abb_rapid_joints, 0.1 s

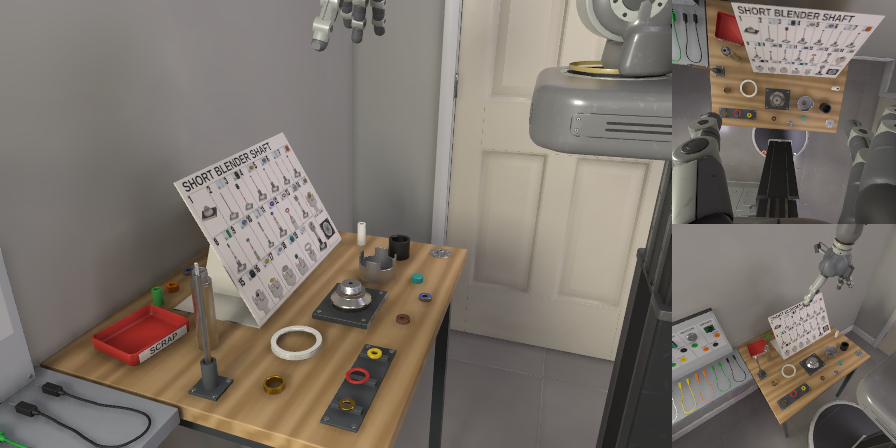R joints -5 -5 -5 127 -15 55 76, 478 1 1283, 21 0 -98, 0 -100 0, 152, tips 0 -93 176, 30 121 160, 0 90 178, -30 121 160. Torso joints 949. Base. Camera 156 885 1326, 33 -87 -38, -94 -35 -1
MoveAbsJ [-5.4,-5.4,-5.0,126.5,-15.2,54.5,76.2], vmax, fine, tool0;
g_MoveTo 152.3;
Set_thumb [0.0,-92.6,175.9];
Set_index [30.3,121.3,160.0];
Set_middle [0.0,90.2,178.2];
Set_ring [-30.3,121.3,160.0];
Set_torso [949.0];
Set_base [0.0,0.0,0.0];

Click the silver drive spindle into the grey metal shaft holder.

MoveAbsJ [-5.4,-4.4,-4.9,125.6,-15.1,54.5,76.3], vmax, fine, tool0;
Set_thumb [0.0,-92.3,176.1];
Set_index [30.3,125.6,156.0];
Set_middle [0.0,90.1,178.2];
Set_ring [-30.3,125.6,156.0];
